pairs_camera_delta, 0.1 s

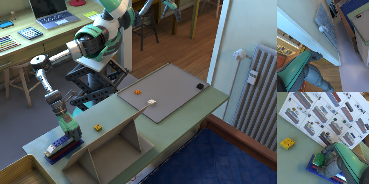R -313 215 1397, -1 76 65, 70 47 -54, 29, tips 13 22 125, 24 66 126, 6 67 125, -10 43 56, -22 41 51. L 234 -538 2066, -1 77 64, -92 -25 29, 96, tips 15 12 123, 21 -106 124, 4 -106 125, -13 -107 122, -28 -104 102. Base. Camera 1115, 1 -77 -64

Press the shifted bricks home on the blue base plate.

R: position x=+0 y=+0 z=+1 rotation rx=+0.0 ry=-0.1 rz=+0.0 grip=+2 thumb thumb_x=+0 thumb_y=+0 thumb_z=+0 index index_x=+0 index_y=+2 index_z=+0 middle middle_x=+0 middle_y=+1 middle_z=+0 ring ring_x=+0 ring_y=+0 ring_z=+0 little little_x=+0 little_y=+0 little_z=+0 | L: position x=+0 y=+0 z=+0 | base forward=+0 left=+0 turn_left=+0.0
